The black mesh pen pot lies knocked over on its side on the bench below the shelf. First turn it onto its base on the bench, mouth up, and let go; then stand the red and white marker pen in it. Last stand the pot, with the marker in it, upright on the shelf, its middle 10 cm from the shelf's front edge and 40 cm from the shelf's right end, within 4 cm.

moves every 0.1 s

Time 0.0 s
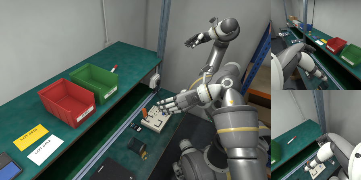C539 R572598473425562478491524597081t513490603i518589604m503590605r489590602l476588586e636614513 L528606371454565561580500560081t513510603i518411604m503411605r489410602l476412586e574624294

hold
R502498500 L502497500
R504493501500500501500e502493503 L504490501500500501500e499497504
R506486501e506484505 L506483501e501492507
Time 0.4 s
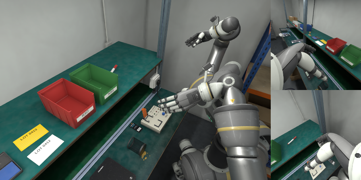C539 R573596473424562478491524597081t513490603i518589604m503590605r489590602l476588586e636613514 L529603371454565561580501560081t513510603i518411604m503411605r489410602l476412586e574623295

R507479502500500501500e509475505 L506476502500500502500e506487508
R505475501500500501500e510470503 L505473501e507484509
R501473500499500501500e511468501 L502472500e507483510
R499476500e511469501 L499476500e509484508
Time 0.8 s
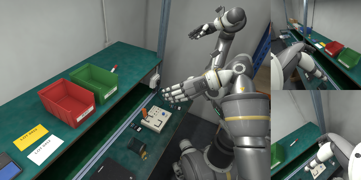C539 R575585473423560478491524597081t513490603i518589604m503590605r489590602l476588586e641601515 L532591372453564561580502560081t513510603i518411604m503411605r489410602l476412586e577616299

R500478500e511470501 L500479500e511484506
R501479500e511471501 L500480500e511485506
R500479500e511471500 L499480500e510485506
R498481500e510471500 L498481500e510486506
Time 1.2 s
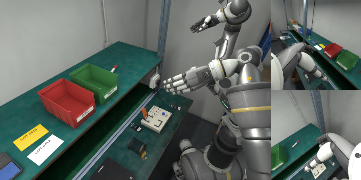C539 R575575473423560478491524597081t513490603i518589604m503590605r489590602l476588586e646589515 L531582372453564561580502560081t513510603i518411604m503411605r489410602l476412586e581609302

R498480500e509470500 L498480500e509485507
R498479499e508469500 L499480499e509485507
R498479499e508469499 L498480499e508485507
R497480499501500499500e507470499 L497482499e507485507
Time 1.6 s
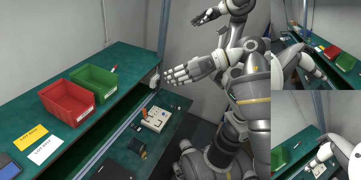C539 R574566473423560478491524597081t513490603i518589604m503590605r489590602l476588586e649575515 L531573372453564561580502560081t513510603i518411604m503411605r489410602l476412586e585603304

R496480500e505471498 L496482500500500499500e505486508
R496482500500500499500e504472499 L496484499e504487508
R496484499e504473500 L496485499e503489507
R497487499e504474501 L497489499500500499500e502492506
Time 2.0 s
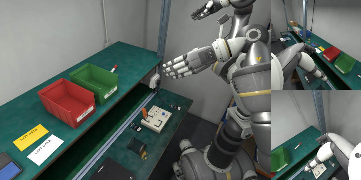C539 R573559473424562478491524597081t513490603i518589604m503590605r489590602l476588586e651563514 L529566371454565561580501560081t513510603i518411604m503411605r489410602l476412586e587598308

R497493499500500499500e501483501 L497495499e498498506
R497498500 L497500500e496503505
hold
R499499500
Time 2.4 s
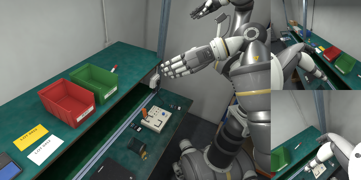C539 R571558473425562478492524597081t513490603i518589604m503590605r489590602l476588586e651559515 L528567371454565561580500560081t513510603i518411604m503411605r489410602l476412586e586598309

hold
hold
Rt500499500i500501500
Rt500495498i500506497m500503498r500501499
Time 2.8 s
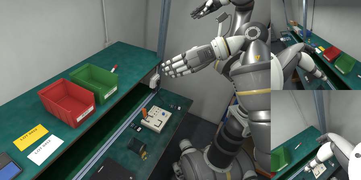C539 R572558473425562478492524597081t512489603i518589604m503590605r489590602l476588586e651559515 L528566371454565561580500560081t513510603i518411604m503411605r489410602l476412586e586598309

Rt498488493i500510494m500510494r500507496l500503498
Rt499484489i500517489m500514491r500514492l499510493
Rt500485488i500517488m500514490r500516490l499512490
Rm500510493l499512488
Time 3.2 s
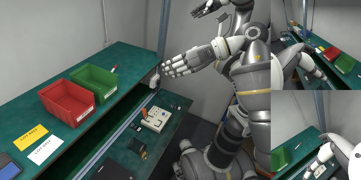C539 R572558473425562478492524597081t512472592i518605595m503605595r489605593l476597579e651559515 L528566371454565561580500560081t513510603i518411604m503411605r489410602l476412586e586598309

Rt500495496i500507493m500508494r500506494
Rt501498498r500505495
hold
Ri500500499l499503497
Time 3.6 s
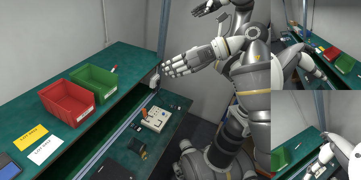C539 R572558473425562478492524597081t513469589i518610590m503611591r489611588l476601575e651559515 L528566371454565561580500560081t513510603i518411604m503411605r489410602l476412586e586598309

R499501501499500500500 L500500500
R497503503496500500500l499503496
R495504505492500499500l499503497e498506506
R493506507488500499500e498507508
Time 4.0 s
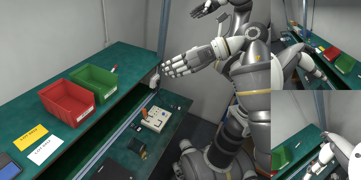C539 R570559474425561473492532594081t513469589i518610590m503611591r489611587l474604571e651560516 L528566371454565561580500560081t513510603i518411604m503411605r489410602l476412586e586598309

R491508507485501499500e497510511
R489511509482501498500e495513513
R486513510478501497500e493516515
R484515510474502497500e492518517
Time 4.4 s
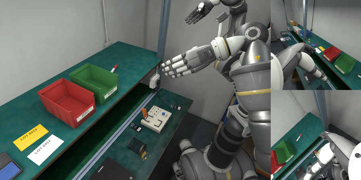C539 R565564477427553457495558581081t513469589i518610590m503611591r489611587l474605570e649565522 L528566371454565561580500560081t513510603i518411604m503411605r489410602l476412586e586598309

R483517509472503496500e490521518
R481518509469503495500e488523518
R478520507466504494500e486526519
R475522506464505492500e483527519
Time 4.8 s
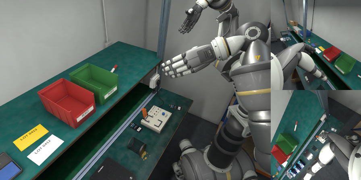C539 R556572480428534440505589545081t513469589i518610590m503611591r489611587l474605570e644575530 L528566371454565561580500560081t513510603i518411604m503411605r489410602l476412586e586598309

R473523504463505490500e480529518
R471524501461506487500e478531516
R469526498460507485500
R467528495460507482500
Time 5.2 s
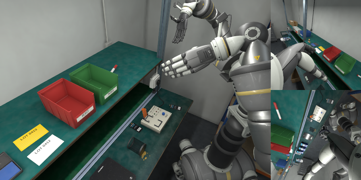C539 R543582479426511433526596487081t513469589i518610590m503611591r489611587l474605570e634589537 L528566371454565561580500560081t513510603i518411604m503411605r489410602l476412586e586598309

R465529492460507480500e470534511
R464531488460507477500e466535508
R462533484462507474500e465535505
R461536479464506471500e463533501
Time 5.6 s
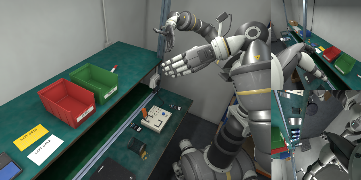C539 R527595474421502438551558436081t513469589i518610590m503611591r489611587l474605570e620603540 L528566371454565561580500560081t513510603i518411604m503411605r489410602l476412586e586598309

R461539473466506468500e461529497
R463542468468506466500
R465545464472505465500
R467548460475505463500e459523487
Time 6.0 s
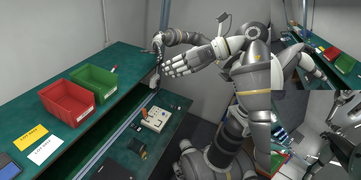C539 R512614459421516441559494420081t513469589i518610590m503611591r489611587l474605570e603616537 L528566371454565561580500560081t513510603i518411604m503411605r489410602l476412586e586598309

R471551456479505462500e461518484
R474553452481505460500e460515481
R479558450485505461500e460514478
R485556452490505463500e465511478
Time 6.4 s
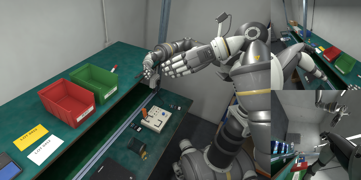C539 R502637439434544439535446423081t513469589i518610590m503611591r489611587l474605570e586623529 L528566371454565561580500560081t513510603i518411604m503411605r489410602l476412586e586598309

R491556454494505465500e467508477
R495555457497505467500e469505476
R498554461499506469500e471503475
R501552465501507471500e474500476
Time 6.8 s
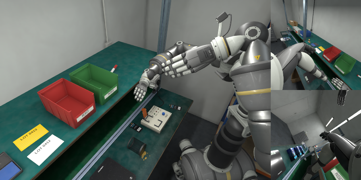C539 R501661421457569441499435424081t513469589i518610590m503611591r489611587l474605570e572626519 L528566371454565561580500560081t513510603i518411604m503411605r489410602l476412586e586598309

R504549471503507474500e476499476
R506546477505507476500
R506542482506507479500
R506539486507507482500
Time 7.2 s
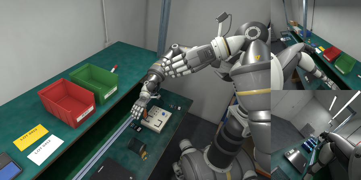C539 R504681412478584450470446422081t513469589i518610590m503611591r489611587l474605570e563625509 L528566371454565561580500560081t513510603i518411604m503411605r489410602l476412586e586598309

R505534490507506485500
R505529494507506487500
R504524497506506490500
R504520498505505492500
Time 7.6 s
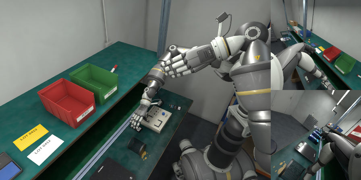C539 R506694410490591460454460421081t513469589i518610590m503611591r489611587l474605570e558623501 L528566371454565561580500560081t513510603i518411604m503411605r489410602l476412586e586598309

R502516499505504494500
R501511500504503496500
R501507501502502497500
R501503500
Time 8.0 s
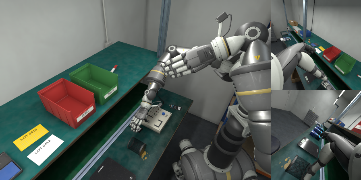C539 R507698410494593464449467421081t513469589i518610590m503611591r489611587l474605570e556622498 L528566371454565561580500560081t513510603i518411604m503411605r489410602l476412586e586598309

hold
hold
R499502501t500500501r500500501
R493510503500499499500t500503504i500496503m500496503r500496504l501497503
